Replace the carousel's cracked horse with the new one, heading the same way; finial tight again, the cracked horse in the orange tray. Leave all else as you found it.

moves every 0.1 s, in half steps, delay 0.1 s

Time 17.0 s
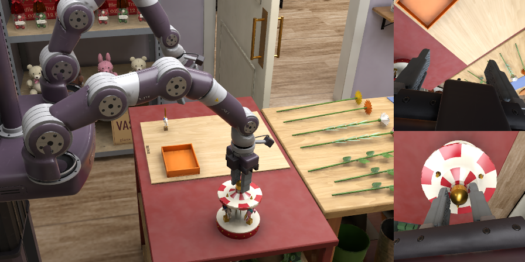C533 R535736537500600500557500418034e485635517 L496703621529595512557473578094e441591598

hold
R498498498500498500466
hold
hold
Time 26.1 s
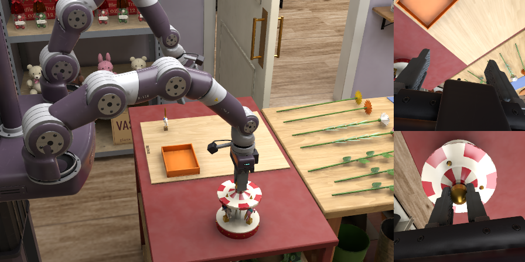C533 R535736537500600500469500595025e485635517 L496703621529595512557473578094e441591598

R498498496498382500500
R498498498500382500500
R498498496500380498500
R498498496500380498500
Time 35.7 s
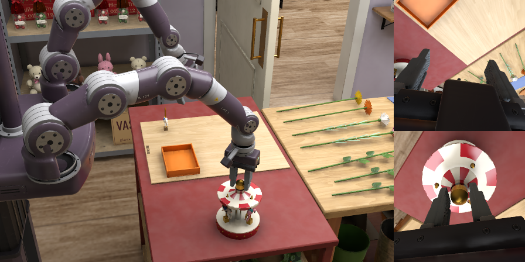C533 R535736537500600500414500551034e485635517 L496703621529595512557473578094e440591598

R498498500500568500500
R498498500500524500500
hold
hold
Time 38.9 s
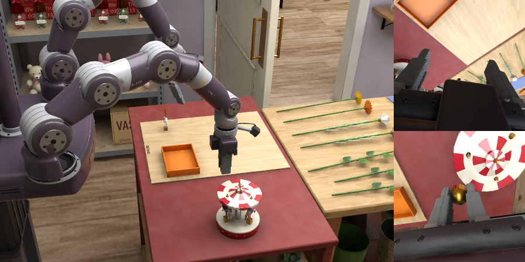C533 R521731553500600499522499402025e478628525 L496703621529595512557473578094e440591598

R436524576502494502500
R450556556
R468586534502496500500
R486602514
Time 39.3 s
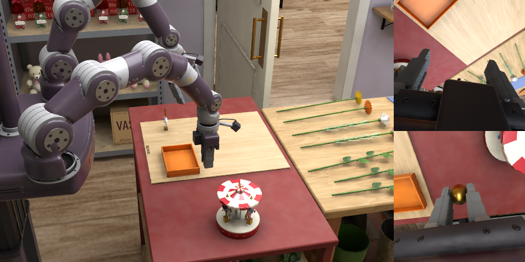C533 R510737567499600499525499403025e472632536 L496703621529595512557473578094e440592598

R496606500
R498604496
R498596496
R498574496
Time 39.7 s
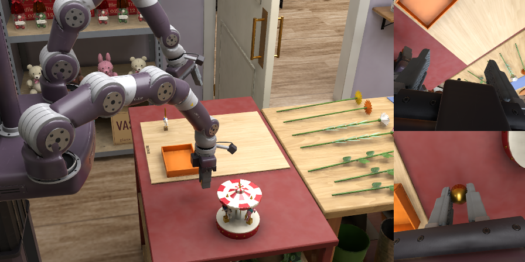C533 R509763569499600499526499404025e473651539 L496703621529595512557473578094e440592598

R500550496
R500534496
R498524496500500498522
R498512496
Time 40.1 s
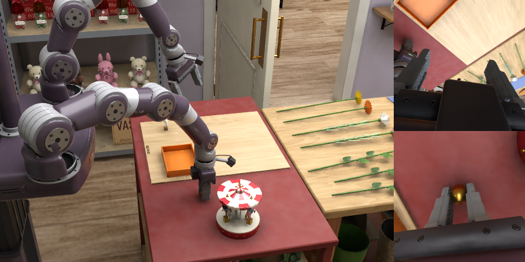C533 R509774569500600500526500404028e473664539 L496703621529595512557473578094e440591598

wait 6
R500498498
hold
hold
R500466498
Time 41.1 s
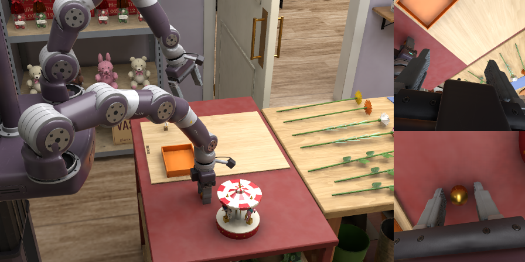C533 R509775569500600499526499404047e473666539 L496703621529595512557473578094e440592598

R500434498
R498412498
R498402498500500502500
R498396498
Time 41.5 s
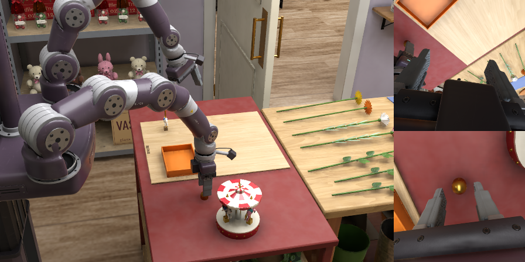C533 R509763569501600500526500404047e473654539 L496703621529595512557473578094e440592598

R498394496
R504398488500502498500
R516404476500502494500
R534426456502502490500
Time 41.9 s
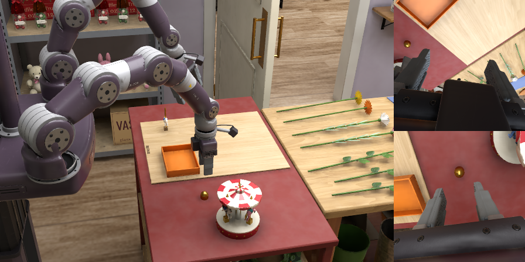C533 R510741568502600501526500403047e471634536 L496703621529595511557473578094e440592598

R550448436502502484500
R560472422504504478500
R564488416504504476500
R566494416504504476500
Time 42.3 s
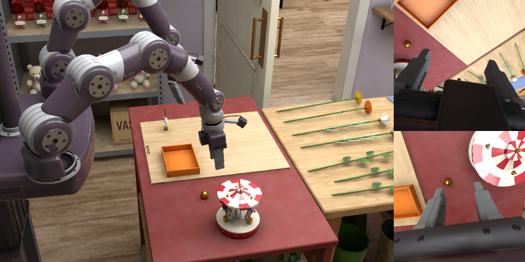C533 R520730556513599503524500403047e472623527 L496703621529595511557473578094e440592598

R564496420504504476500
R550496434504504478500
R536494450504502484500
R518496472502502492500
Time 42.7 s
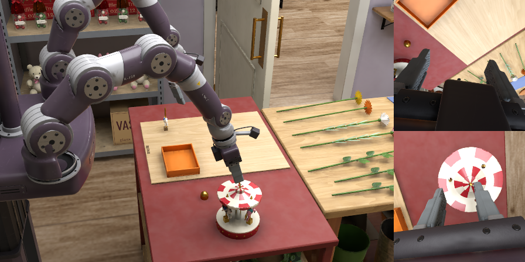C533 R533729540530595506521500402047e476621518 L496703621529595512557473578094e440592598

R504498490
hold
hold
hold
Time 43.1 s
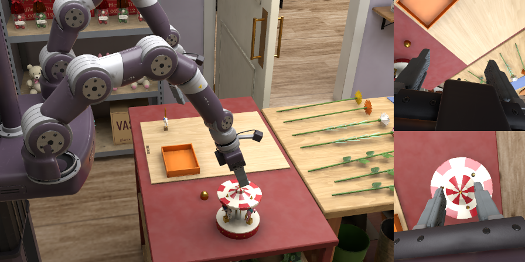C533 R536729537533594507520500402047e477621515 L496703621529595512557473578094e440592598

hold
R496516498500500498500
R496536498
R496546500
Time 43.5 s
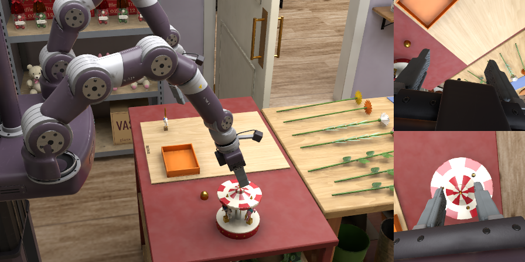C533 R536730537533594507520500402047e477622516 L496703621529595512557473578094e440592598

R498542500
R496526498
hold
hold
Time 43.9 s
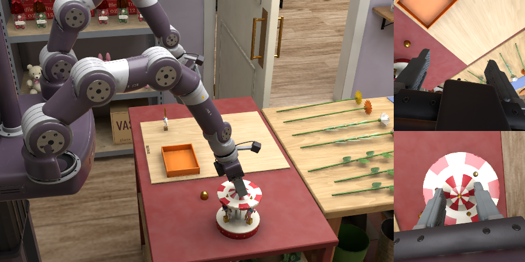C533 R536739537533594507520500402047e479629517 L496703621529595512557473578094e440592598

R498498498500498500460
R498498498500498500460
R498498498500500500460
R498498500500500498490
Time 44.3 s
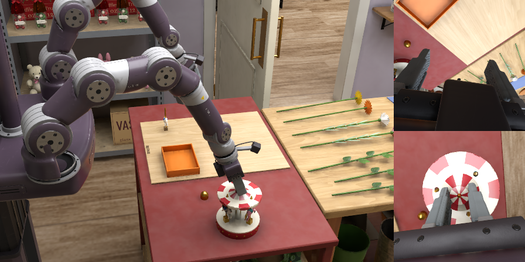C533 R535739537533594507521500402028e479629517 L496703621529595512557473578094e440592598

R498498500500500498490
R498498498500500500490
hold
hold
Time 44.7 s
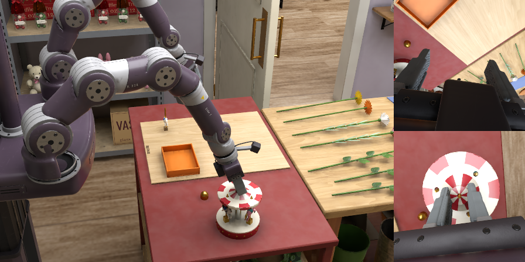C533 R536739537534594507521499402028e479629517 L496703621529595512557473578094e440592598

hold
hold
hold
R498472500 L504506470506522502460
R498448500 L512516438514546504460
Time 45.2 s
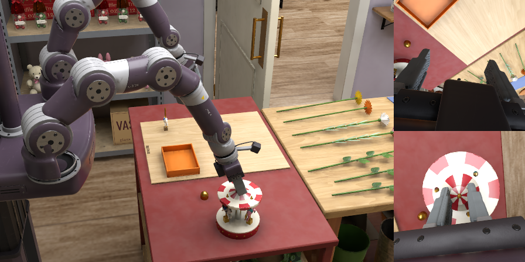C533 R535739537534594507521499402028e479629517 L496703620529595512558473577094e440592598

R496438498 L518524416518562504468
R500440496 L522528400520572504500
R518446490 L524530394522576504500
R538458484500502500500 L522530394522578504500
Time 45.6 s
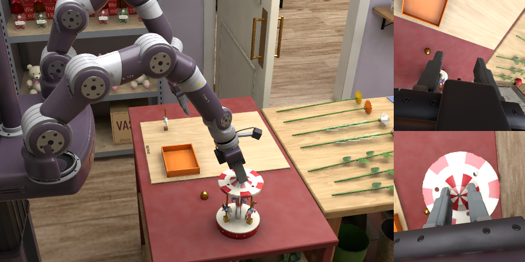C533 R536726537534594507521499402028e476619515 L501709602531595510587467536054e445594591

R566476474500508500500 L524532394522578504500
R588490466500512500500 L522532394522578504500
R596498464500514498500 L522532396522578502500
R592498464500514496500 L522532396522578502500
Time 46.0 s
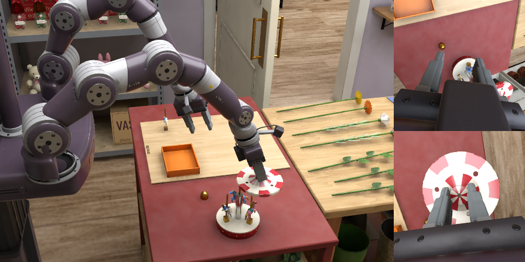C533 R552722531533594505515500401028e481622512 L506715580533594508592470476050e449601579

R576496468500512496500 L522530396522578502500
R556496476500508496500 L522530396522578500500
R528496488 L520530396524576500500
R508496496498502498500 L520530398526576500500
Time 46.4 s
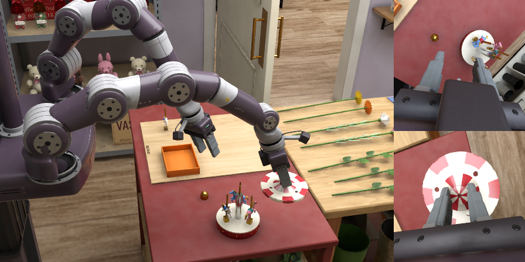C533 R567722525534594503508500400028e488634508 L512723558535594505562480424050e454609567

L520528402524576498500
L520526406522572498500
L516522426518556498500
L512514450512538498500
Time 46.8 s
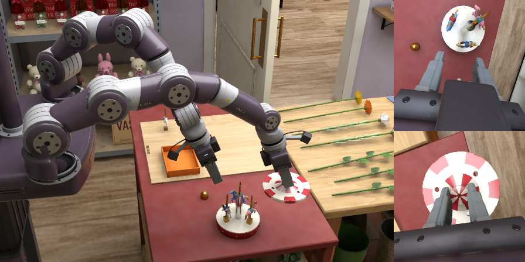C533 R568722525535594502507499400028e488635508 L516728539537593503519495402050e459617554

L504504476504520498500
hold
L498498502
hold
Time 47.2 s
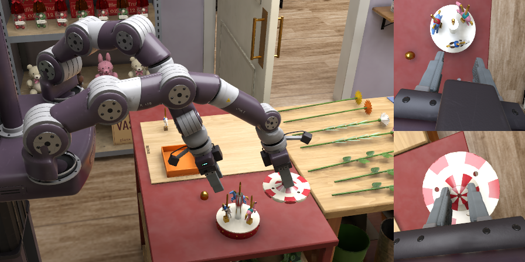C533 R568722525535594502507499400028e488635508 L518730532538593501501500400050e460620550

hold
hold
R496498502 L496498502
R494498504 L496498504
hold
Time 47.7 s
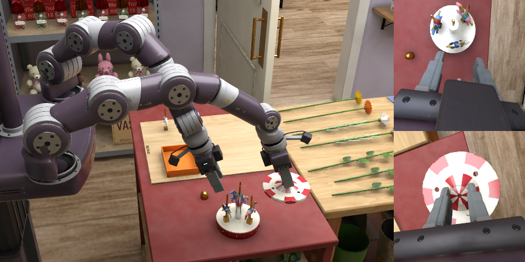C533 R568722525535594502507499400028e488635508 L518731532538593501502500400050e460620550

hold
hold
L508522504502500500478
L520546506
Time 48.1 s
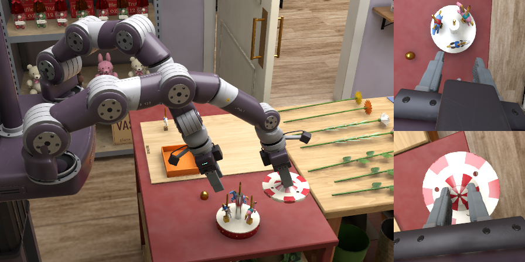C533 R567722525535594502507499400028e488635509 L518731533538593501502500400050e460620550

L522554506500498500500
L522550506
L520546504
L514540502
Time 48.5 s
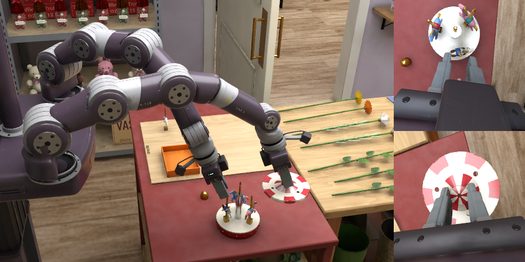C533 R568722525535594502507499400028e488635508 L523742534537593502503501400028e465630550

L506522502
L500506500
L498498500
L498498502500500500472
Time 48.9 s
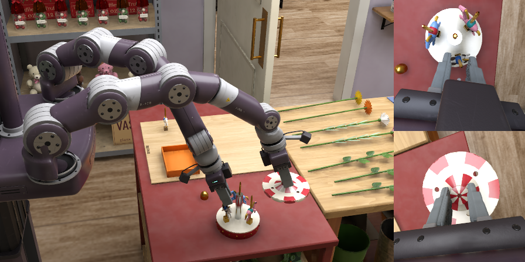C533 R567722525535594502507499400028e488635508 L526747534537593502503501400028e467636550

L498498502
hold
hold
hold
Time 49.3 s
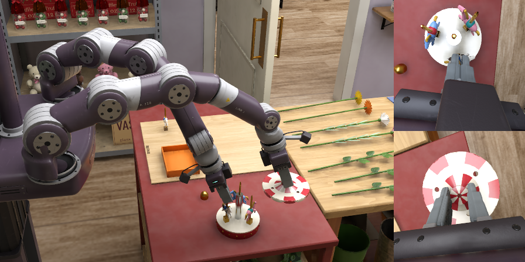C533 R567722525535594502507499400028e488635508 L526747534537593501503500400004e467636550

hold
L496484502
L496468502
L490458498
L478456496
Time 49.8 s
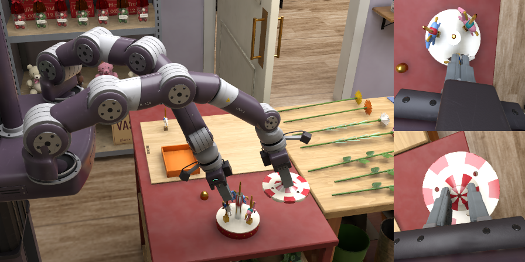C533 R568722525535594502507499400028e488635508 L526744534537593501503501400004e467634550

Re502508500 L450460496504506502500e480450492
R496496500 L426468506510514504500
L432486540520528510500
L448504580528540516500
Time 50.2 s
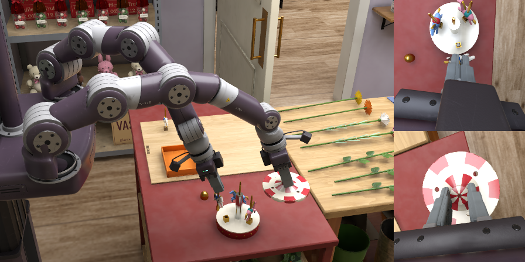C533 R568722525535594502507499400028e488635508 L517736533536593503497504400004e461623549

L458512600532546520500
L460512604532546520500
L462512602530546522500
L460510602530548522500
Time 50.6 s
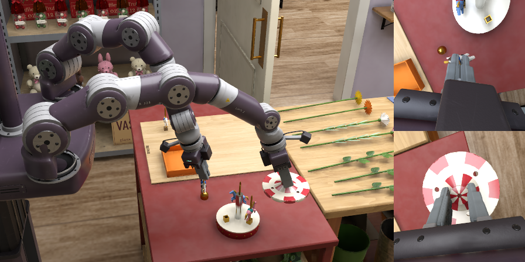C533 R568722525535594502507499400028e488636508 L507737552526596513464522409004e463619556

L460510602528548524500
L460508602528548526500
L460510602526546528500
L460510602524546528500
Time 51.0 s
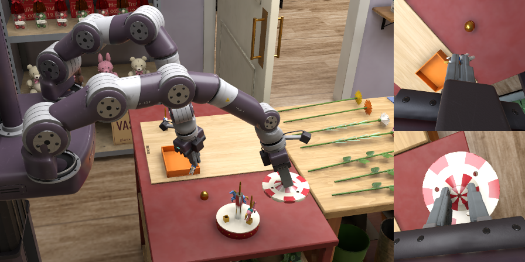C533 R567722525535594502507499400028e488635508 L499739573516596524430528434004e466618565

L462508602524548530500
L462508602522548532500
L462508600520544532500
L464508592518540530500
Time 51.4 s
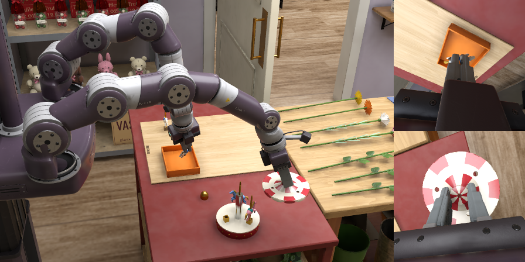C533 R567722525535594502507499400028e488635508 L492741595505593535407517467004e469620576

L470506574514534526500
L480502548510522518500
L488500524506512508500
L494498506502504502500
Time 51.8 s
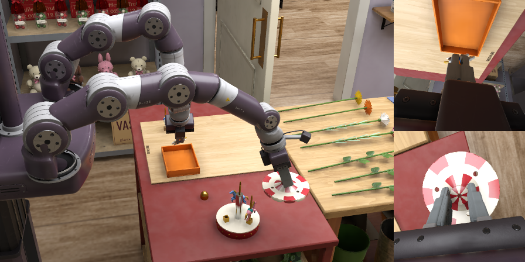C533 R567722526535594501507499400028e488635508 L486743611497590543400501491004e471623584

L496498500
hold
L498504500500500500507
L500524502
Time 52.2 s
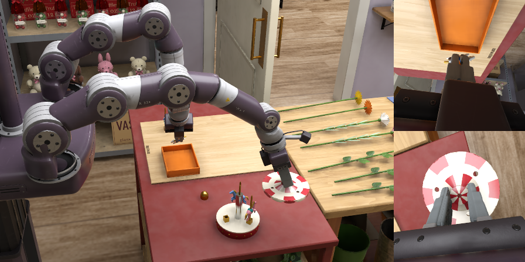C533 R567722525535594502507499400028e488635508 L485743612497590544400500493004e471623585

L502548502
L502556502
L500552500
L498544494
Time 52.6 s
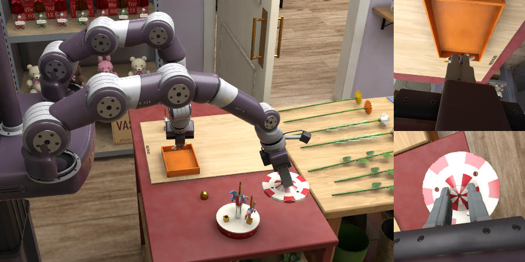C533 R567722525535594502507499400028e488635508 L486752612496590544400500493005e474632585

L496536488
L498530484
L498528482498500500507
L498530482498500500500
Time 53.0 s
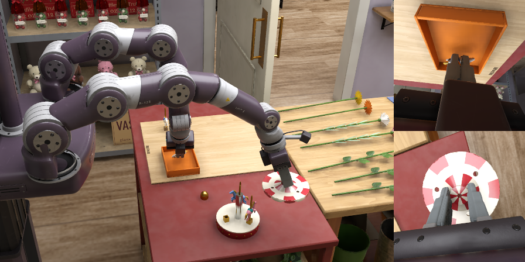C533 R567722525535594501507499400028e488635508 L486760611497589545400500493005e475640583

L498532486
L498532488
L498528490498500500519
L498516492
